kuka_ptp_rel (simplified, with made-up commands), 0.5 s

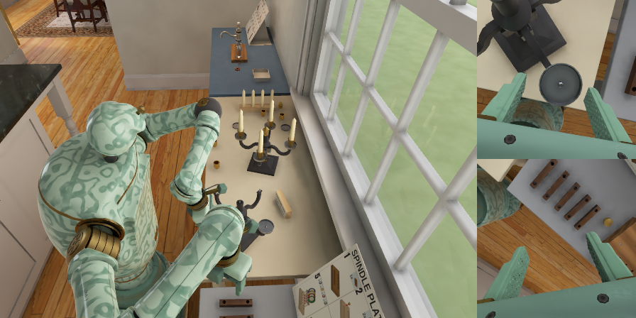R joints 141 64 -99 106 -122 145 -69, 415 -342 338, 0 0 -100, 83 -56 0, 69. L joints 123 -2 -98 111 -122 100 -98, 384 -66 179, 36 3 -93, 1 -100 -2, 69. Torso joints 269. Base. Camera 426 -672 1023, 4 74 -68, 100 -5 0

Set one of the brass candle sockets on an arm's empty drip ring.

R: PTP_REL {A1 0.59, A2 -0.09, A3 -0.17, A4 -0.22, A5 -0.11, A6 0.46, A7 -0.44}
L: PTP_REL {A1 1.48, A2 20.02, A3 3.72, A4 14.17, A5 3.55, A6 3.26, A7 6.83}
L: GRIP(47.4)
SET_torso({t1 -2.4})
